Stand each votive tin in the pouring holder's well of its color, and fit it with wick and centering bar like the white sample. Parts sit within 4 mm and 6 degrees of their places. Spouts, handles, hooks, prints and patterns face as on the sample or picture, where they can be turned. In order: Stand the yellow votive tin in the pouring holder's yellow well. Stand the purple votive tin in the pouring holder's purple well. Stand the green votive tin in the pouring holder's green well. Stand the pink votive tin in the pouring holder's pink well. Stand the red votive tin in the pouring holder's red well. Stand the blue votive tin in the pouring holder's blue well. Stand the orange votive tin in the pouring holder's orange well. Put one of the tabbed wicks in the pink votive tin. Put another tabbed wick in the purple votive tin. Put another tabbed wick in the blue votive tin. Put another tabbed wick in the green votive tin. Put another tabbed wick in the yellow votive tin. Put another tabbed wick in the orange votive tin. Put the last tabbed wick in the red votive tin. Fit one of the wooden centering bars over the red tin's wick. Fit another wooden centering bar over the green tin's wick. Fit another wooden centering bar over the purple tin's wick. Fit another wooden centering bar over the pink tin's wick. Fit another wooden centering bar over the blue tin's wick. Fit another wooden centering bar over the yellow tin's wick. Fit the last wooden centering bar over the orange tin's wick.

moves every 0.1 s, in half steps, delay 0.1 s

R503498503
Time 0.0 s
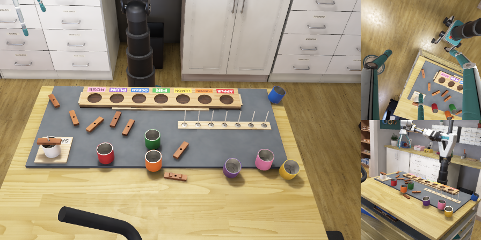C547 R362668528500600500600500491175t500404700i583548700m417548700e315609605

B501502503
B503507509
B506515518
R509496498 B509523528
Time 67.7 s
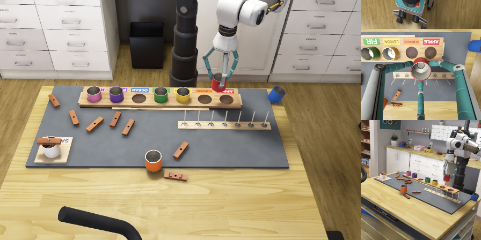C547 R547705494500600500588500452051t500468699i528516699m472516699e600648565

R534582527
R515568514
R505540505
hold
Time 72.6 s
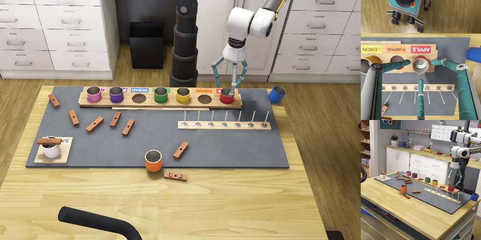C547 R556719499500600500588500452067t500460699i534520700m465520699e604630574

hold
hold
R507498504i501501500
R527498507499500504500
R553496511500500508500
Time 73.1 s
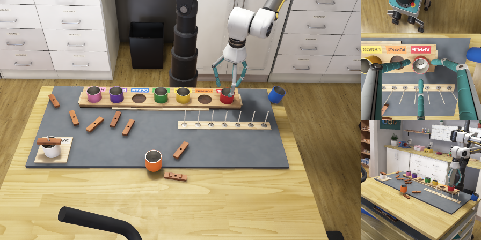C547 R557719499500600500588500452067t500460699i535520700m465520699e604629574

R581496516499500512500
R600496519499500514500
R614496520499500514500
R627492520499500514500
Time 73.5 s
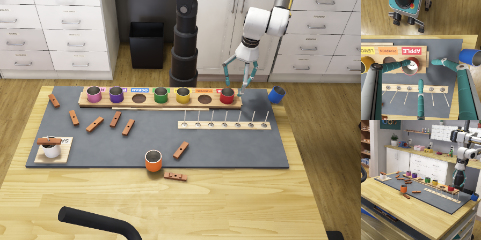C547 R568719501493600500587506452068t500460699i535521700m465520699e604626583

R629494520498498516500
R631494520498498516500
R629498520498500516500
R623502520499500514500
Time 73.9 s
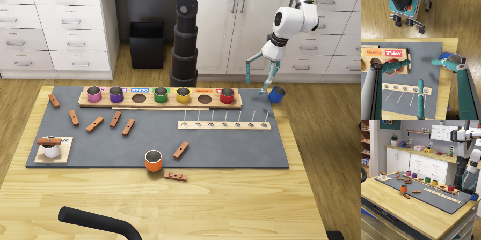C547 R589719504484599500587514452068t500460699i535521700m465520699e603606585

R611508519499500514500
R591514517500500510500
R563520512500500508500
R537520509
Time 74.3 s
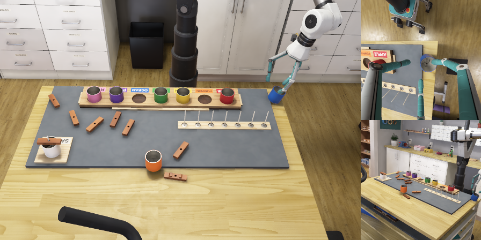C547 R608720507475597499585521452068t500460699i535521700m465520699e603609586

R515514506
hold
hold
hold
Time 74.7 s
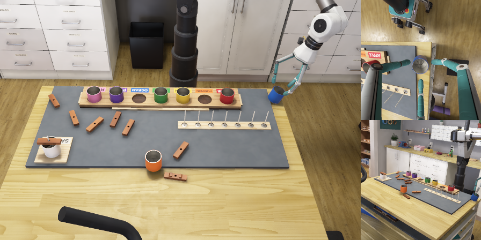C547 R613723508473596499585523452068t500460699i535521700m465520699e604613585

hold
R493504502498500500500
R487514501
R483526502499500498500
R485532502
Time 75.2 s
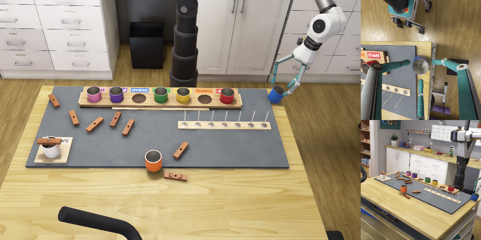C547 R612724508474596499585523452068t500460699i535521700m465520699e604613585

R487534503
R489532501t500501500i499499500m501499500
R491520502t500507500i494496500m506496500
Rt500512500i490494500m510494500
